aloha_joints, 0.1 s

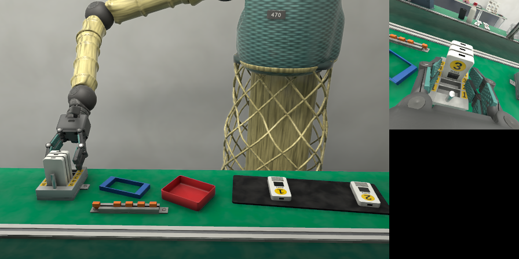R joints 39 72 109 101 8 10 65, 770 -439 821, 81 32 -50, 37 -93 0, 63. Torso joints 748. Base. Camera 1420 215 1257, -86 -36 -37, -38 92 0
[0.686, 1.260, 1.909, 1.769, 0.133, 0.169, 1.140, 0.57, 0.748, 0.000, 0.000, 0.000]

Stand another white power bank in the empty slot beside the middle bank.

[0.681, 1.274, 1.914, 1.785, 0.133, 0.172, 1.144, 0.57, 0.748, 0.000, 0.000, 0.000]
